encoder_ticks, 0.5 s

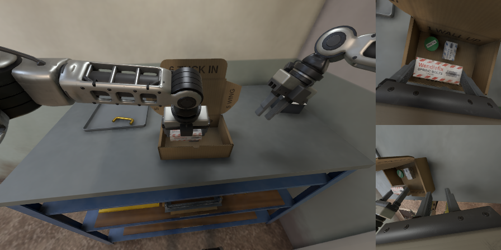R joints 112 68 -108 97 120 -78 30, 440 -282 144, 2 42 -91, -5 -90 -42, 32. L joints 97 11 -97 102 74 -83 90, 435 -32 88, 36 -2 -93, -5 -100 0, 101. Torso joints 368. Base. Camera 123 -8 407, 74 -7 -67, -10 -100 0
3323,2818,816,3157,3414,1156,2385,32,3149,2170,950,3210,2892,1102,3075,101,368,0,0,2048

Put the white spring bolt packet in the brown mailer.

3323,2818,816,3156,3414,1156,2384,32,3071,2160,892,3188,2803,1154,3094,110,368,0,0,2048
